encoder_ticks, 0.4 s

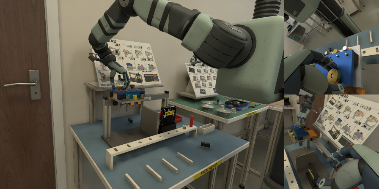R joints 141 73 63 129 45 -28 -31, 378 -147 398, -29 49 -82, 87 50 -1, 35, tips 12 15 104, 20 63 105, 5 64 105, -9 34 55. L joints 125 23 -1 70 -42 -85 -113, 478 284 276, -1 1 -100, 73 68 -1, 35, tips 12 -16 104, 20 -63 105, 6 -65 105, -9 -34 51. Torso joints 780. Base. Camera -170 629 401, 79 -58 -21, -58 -81 5
3649,2882,2770,3520,2558,1728,1690,35,12,15,104,20,63,105,5,64,105,-9,34,55,3473,2314,2033,2850,1575,1078,768,35,12,-16,104,20,-63,105,6,-65,105,-9,-34,51,780,0,0,2048

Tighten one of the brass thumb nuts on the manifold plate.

3649,2882,2769,3519,2558,1728,1690,36,13,15,104,20,63,105,5,64,105,-9,34,54,3643,2396,1958,3098,1726,1449,1030,35,12,-15,104,20,-63,105,6,-63,105,-9,-34,54,780,0,0,2048
